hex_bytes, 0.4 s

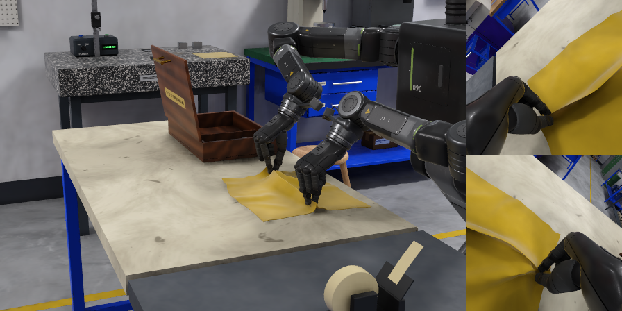R 100 509 1605, 4 100 -6, -93 2 -35, 0, tips 14 38 125, 16 52 126, 7 45 63, -10 43 56, -22 42 51. L 176 510 1382, 2 100 0, 93 -2 36, 0, tips 15 -40 126, 17 -53 126, 7 -45 63, -10 -43 56, -22 -42 51. Base. Camera 535, 0 28 96, 100 0 0

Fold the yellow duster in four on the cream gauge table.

82281868C800800800FFF8008008008008008008008008008008008008008008008037E3680800800800FFF800800800800800800800800800800800800800800800800800800
